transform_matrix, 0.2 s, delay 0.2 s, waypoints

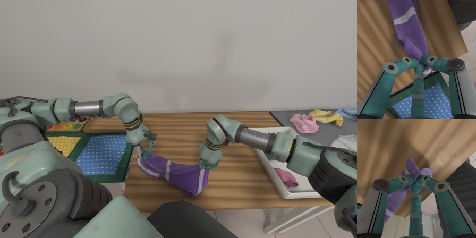R 425 161 902, -4 7 -100, -77 -63 -1, 1, tips 0 -16 147, 7 1 147, -3 1 148. L 299 389 948, 3 -25 -97, -79 -59 12, 4, tips 0 20 146, 4 -1 145, -5 3 147. Base. Head 37 39. Camera 93 56 1442, 62 47 -63, 61 -80 0
right matrix: 0.633 -0.773 -0.038 0.425 -0.770 -0.634 0.066 0.161 -0.075 -0.012 -0.997 0.902; gripper: 0.001; thumb: 0.000 -0.016 0.147; index: 0.007 0.001 0.147; middle: -0.003 0.001 0.148
left matrix: 0.606 -0.795 0.035 0.299 -0.765 -0.594 -0.250 0.389 0.219 0.124 -0.968 0.948; gripper: 0.004; thumb: 0.000 0.020 0.146; index: 0.004 -0.001 0.145; middle: -0.005 0.003 0.147
base: 0.000 0.000 0.000
head: 0.650 0.682

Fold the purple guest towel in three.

right matrix: 0.632 -0.773 -0.056 0.429 -0.770 -0.634 0.073 0.139 -0.092 -0.003 -0.996 0.942; gripper: 0.016; thumb: 0.000 0.002 0.138; index: -0.018 -0.010 0.130; middle: 0.022 -0.013 0.128
left matrix: 0.615 -0.788 -0.010 0.295 -0.762 -0.592 -0.263 0.361 0.201 0.169 -0.965 0.978; gripper: 0.014; thumb: 0.000 0.005 0.139; index: -0.015 0.009 0.131; middle: 0.021 0.012 0.129
head: 0.633 0.688
